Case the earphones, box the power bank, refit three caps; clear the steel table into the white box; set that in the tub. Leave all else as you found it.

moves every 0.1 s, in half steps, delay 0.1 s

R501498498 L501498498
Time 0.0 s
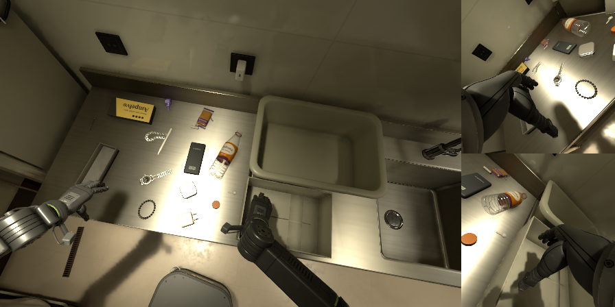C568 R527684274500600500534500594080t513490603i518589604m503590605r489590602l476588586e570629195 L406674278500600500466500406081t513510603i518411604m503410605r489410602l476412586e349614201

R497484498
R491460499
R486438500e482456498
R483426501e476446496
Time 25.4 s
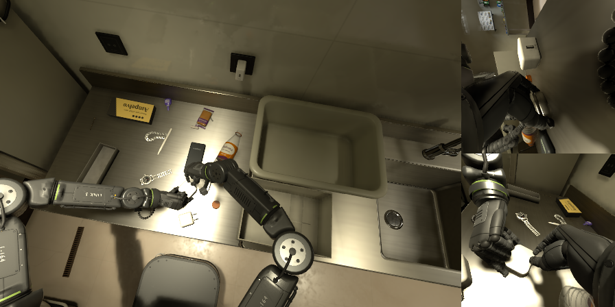C568 R473703303476593473424499565007t513526604i513553605m505537562r491534555l482533550e545644243 L467713293543568559420500559041t512500604i513429608m505462553r491464547l482465543e369640273

R496500492504500498500t500481500i500519500 Lt500500501i500498500
R496500492505498496500t500481500i500518500 Lt500501501i500498500
R494500491505498496500t500485500i500514500 Lt501502500i500498500
R492502490505498496500
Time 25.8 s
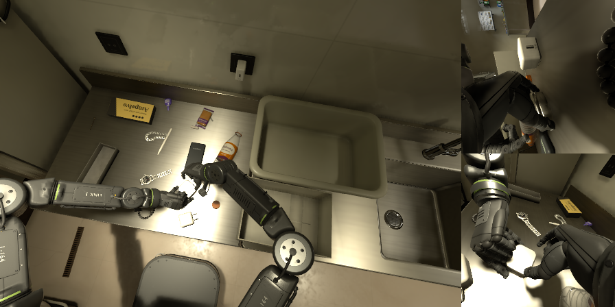C568 R472703302477594474424499565037t513506605i513574606m505537562r491534555l482533550e545644242 L467713293543568559420500559044t512502605i513427608m505462553r491464547l482465543e369640273

R492502490506500494500 Lt500501500
R493502488506500494500 Lt500505500i500493499m500501504r500501504l500500502
R492502487506498494500 L499498497503502499500i500491498m500500505r500501503l500501503
R492502487506498494500 L498498496504502498500m500500505r500501506l501502505
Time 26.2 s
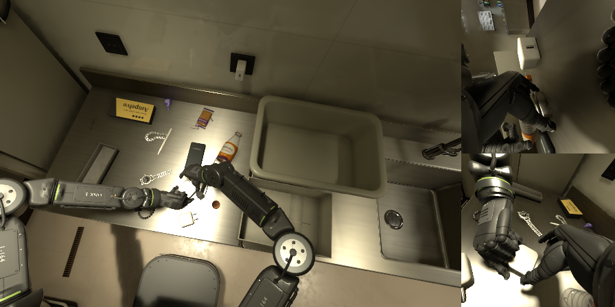C568 R471703301480595477424499564050t513496605i513582606m505537562r491534555l482533550e545642242 L467713293543568559420500559050t512506605i513423607m505463555r491465549l482465544e369640273

R492502487506498494500 L497500498505504496500i500494499m500500505
R492502487506498494500 L495500497506504494500i500496499m500501504r500501504l500500502
R492502487506498494500 L495500497506504494500i500497499m500501503l500500501
R492502490506498494500 L495500497506504494500l500500501
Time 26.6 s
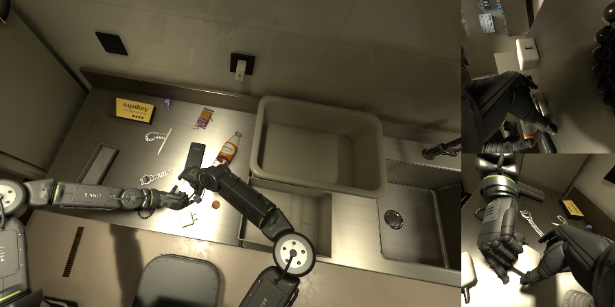C568 R470704299483596480423500564050t513496605i513582606m505537562r491534555l482533550e545640242 L466713293546566560421500561055t513507604i513416606m505463561r491466554l482467548e367642272

R494502491506500494500 L498500496506504494500i500499500m500500501r500500501
R494500491505500496500 Ll500500501
R496500492 L498500499504502498500
R497500493502498497500
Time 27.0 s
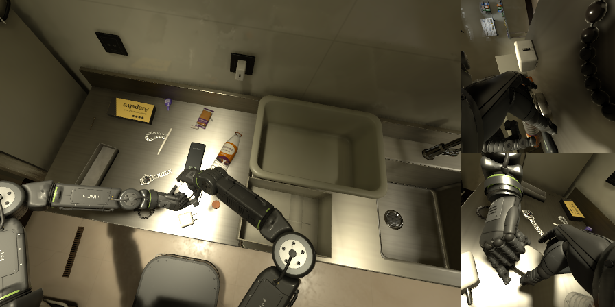C568 R469704298486598483423500563050t513496605i513582606m505537562r491534555l482533550e544638242 L466713293549562561422500563055t513507604i513415605m505464562r491466555l482467549e365646272

R499502494 Ll501500501
R498504496 L499498497
R498506496
R496512495
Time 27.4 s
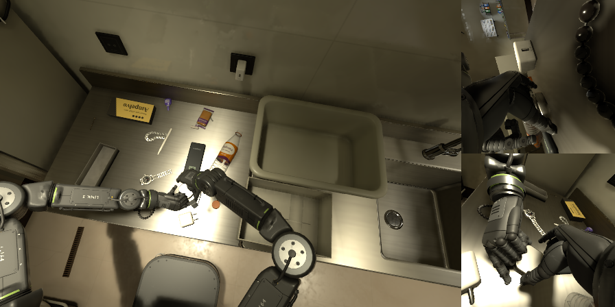C568 R469705297487598484422500563050t513496605i513582606m505537562r491534555l482533550e544637242 L466713293549562561422500563056t513507604i513414605m505464562r491466555l482467550e364646272

R496516495
R496520495
R497522493
R499518494
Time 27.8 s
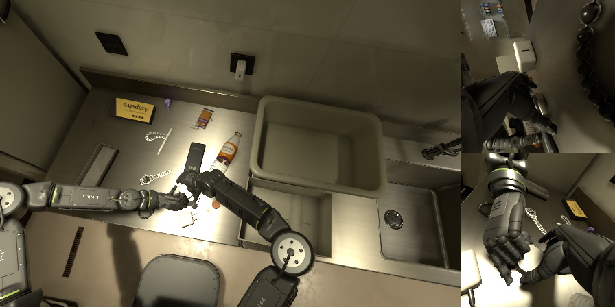C568 R468708297487598484422500563050t513496605i513582606m505537562r491534555l482533550e543639243 L466713293549562561422500563056t513507604i513414605m505464562r491466555l482467550e364646272

R498512496
Re495500504
R499502497
hold
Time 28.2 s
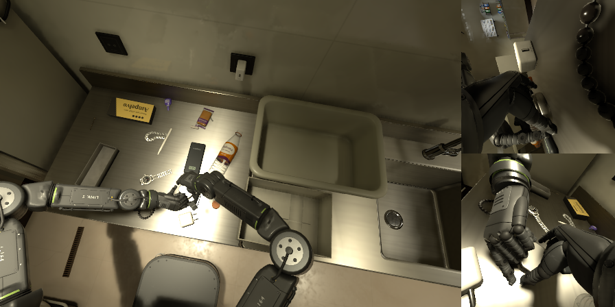C568 R468710297487598484422500563050t513496605i513582606m505537562r491534555l482533550e543639243 L466713293549562561422500563056t513507604i513414605m505464562r491466555l482467550e364646272

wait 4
L501498498
hold
hold
hold
Rt500504500i500498500 Lt500495500i500504500
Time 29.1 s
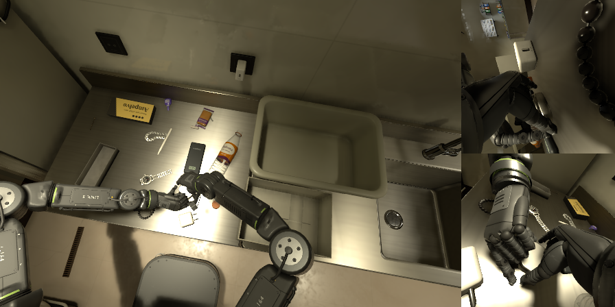C568 R468710297487598484422500563050t513496605i513582606m505537562r491534555l482533550e543639243 L466713293549562561422500563056t513507604i513415605m505464562r491466555l482467550e365646272

Rt500505500i500497500 Lt500494500i500505500
Ri500497500 Lt500494500i500505500
Rt500504500i500497500 Lt500495500i500505500
Rt500504500i500497500 Lt500494500i500506500
Rt500504500i500497500 Lt500494500i500506500
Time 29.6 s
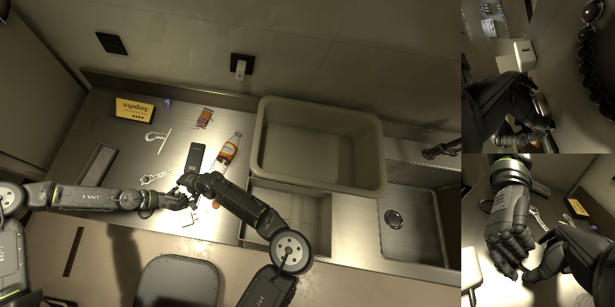C568 R468710297487598484422500563042t513502605i513578606m505537562r491534555l482533550e543639243 L466713293549562561422500563044t513500604i513422605m505464562r491466555l482467550e365646272

Rt500504500i500497500 Lt500495500i500505500
Rt500498500i500497500 Lt499500500i500506500
Rt500498500 Li500506500
Ri500497500 Lt500490500i500509500
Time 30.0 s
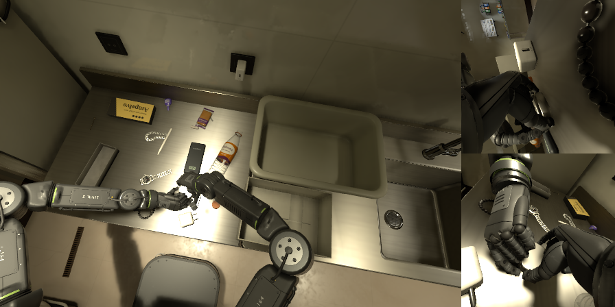C568 R468710297487598484422500563040t513503605i513574606m505537562r491534555l482533550e543639243 L466713293549562561422500563040t513498604i513428605m505464562r491466555l482467550e365646272

Rt500501500i500500499 Lt502473498i502522497m500500498r500500498l500500498
Rt501517499i501485499m500500499r500500499l500500499 Lt503459492i503535491m500500497
Rt502532496i502471495m500500497r500500497l500500498 Lt503459490i504538489r500500497
Rt503540492i504463491 Lt503459489i505539488m500500497l501500498
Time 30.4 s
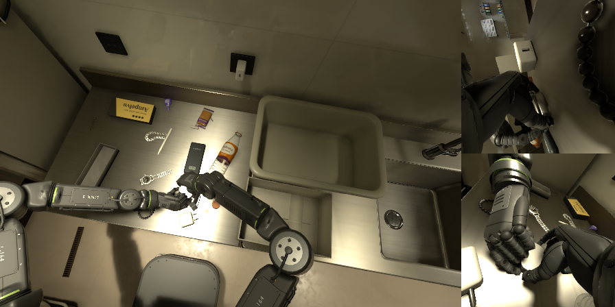C568 R468710297487598484422500563038t513503605i513572605m505537562r491534555l482533550e543639243 L466713293549562561422500563036t513495604i512429605m505463561r491466554l482467549e365646272

Rm500500497l501500498 Lm500500497r500500498
Rt503541489i503462488m500500497r500500498l501500498 Lt503460490r500500498l501500498
Ri500462488r500500498 Lt501460490m500500497r500500498l500500498
Rt502541489m500500497r500500498l500500498 L501502498
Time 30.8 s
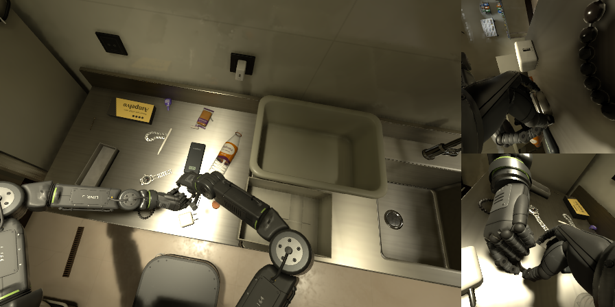C568 R469710297487598484422500563036t514505605i518571606m505537558r492534552l483533547e543639243 L466713293549562562422500562036t515494605i516429606m505463557r492466551l483467546e364646271

Rt503541489r500500498l500500498 L501502498500502500500m500500498r500500498l500500498
Lm500500498r500500498
Rt504542489i492462487m500500498r500500498l500500498
hold
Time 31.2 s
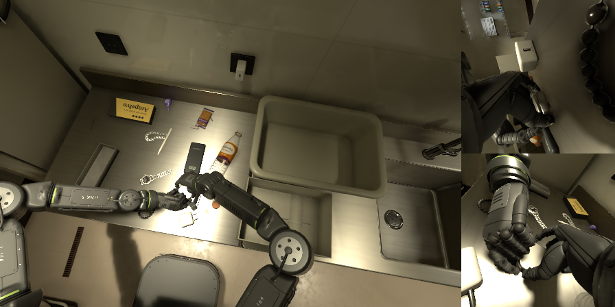C568 R468710297487598484423500563036t514505605i526570606m505537555r492534550l482533545e543639243 L466713292549562562421500562036t515494605i516429606m505463554r492467549l482467545e364646271

R498496499t506542489i494461487m500501498r500501498l500501499 Lm500499499r500499499l500499499
R500494500i504463489l500501499
R502492501 Lt504459490r500499499
R500490500
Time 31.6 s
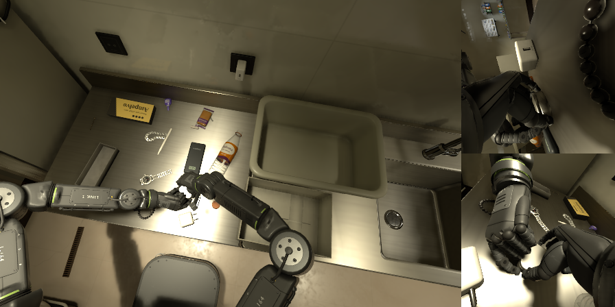C568 R468710297487598484422500563037t516505605i519570606m505538553r492534548l482534543e543639243 L466713293550562561422501563036t513495605i517429605m505462553r492466548l482466543e364646271

R498488499500500500500i496462488r500501499l500501499
R498488499
hold
R500490500 Lt505459489r500499499l500499499
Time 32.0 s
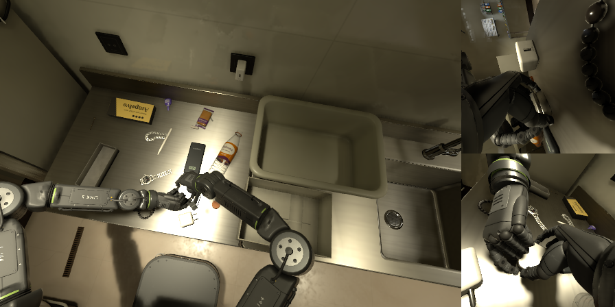C568 R468709297487598484422500563037t517504605i521570606m505538553r492535547l482535542e543638243 L466713293549561562422500562036t513495605i517429605m505462553r492466548l482466543e364646271

hold
hold
R499498497t504543489r499501500
hold
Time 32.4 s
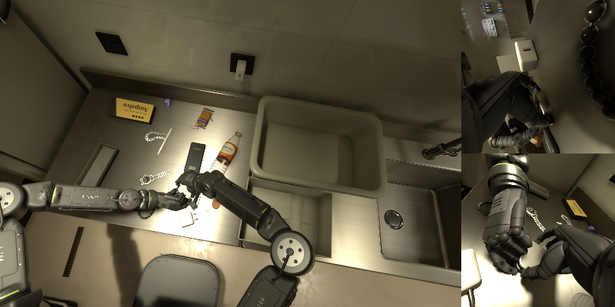C568 R469708297487598484422500563037t517504605i520570606m505538553r492535547l482535542e543638243 L466713293549561561422500562036t515495605i517429605m505462553r492465547l482465542e364646271

R499498497
R501492498t505542488
R503484502
R507478507498500503500
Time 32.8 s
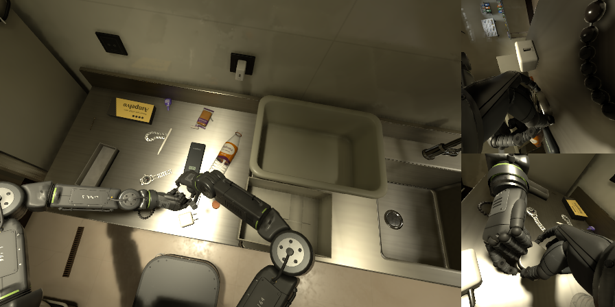C568 R469707297487598484422500563037t518505605i520570606m505538553r491536547l481535542e543638243 L466713293550561561422500563036t515495605i517429605m505462553r492465547l482465542e364646271

R511474512494500506500 Lt505459489r499499500
R515472517489500509500
R519474522485500512500
R521480526484500513500
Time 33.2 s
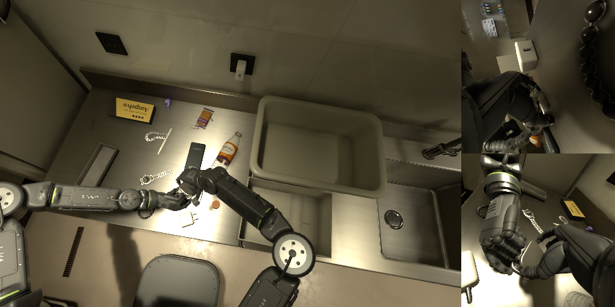C568 R470704299484597480422500563037t519505605i521570606m505538553r491536547l481535542e545641242 L466713293550561561422500563036t515495605i517429606m505462553r491464547l482465542e364646271

R524484528483500515500
R526492529483500515500
R526496529483500515500
R525502531484500513500
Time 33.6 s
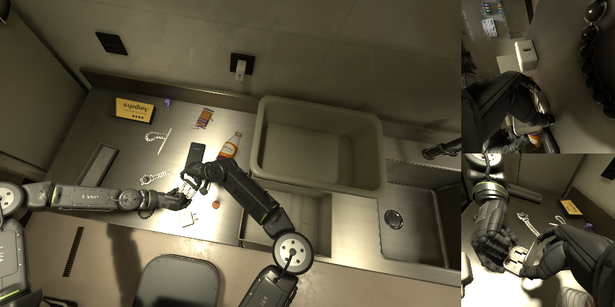C568 R474701303477593472422500563037t520505605i521570606m505538553r491536547l481535542e545645243 L466713293549561561422500563036t516495605i517429606m505462553r491464547l482465542e364646271

R523506527485500512500
R515506517490500508500
hold
Lt505459489
